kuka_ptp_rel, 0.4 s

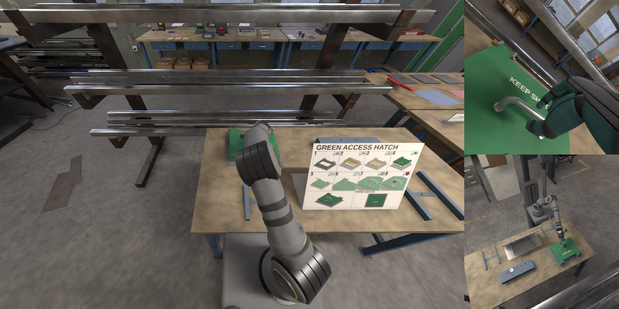R joints -36 44 -43 90 -125 -17 155, 639 37 95, 12 0 -99, 98 -15 12, 13, tips 12 21 104, 13 58 105, 6 36 62. Torso joints 587. Base. Head 0 49. Camera 18 159 677, 66 0 -75, 0 -100 0

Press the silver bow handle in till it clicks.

PTP_REL {A1 3.11, A2 0.25, A3 0.22, A4 -5.27, A5 -2.52, A6 -9.64, A7 -3.61}
